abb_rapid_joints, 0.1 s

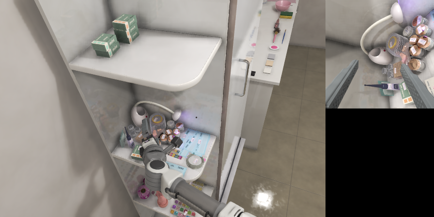R joints 108 -31 97 95 144 -41 152, 577 -84 137, 54 -76 -36, -43 12 -90, 80. Torso joints 122. Camera 226 356 792, 39 -60 -70, -89 -43 -12
MoveAbsJ [108.0,-30.6,97.4,95.3,143.6,-40.6,151.6], vmax, fine, tool0;
g_MoveTo 80.0;
Set_torso [122.4];

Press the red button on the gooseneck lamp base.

MoveAbsJ [98.1,-30.9,93.0,96.8,142.8,-46.4,153.1], vmax, fine, tool0;
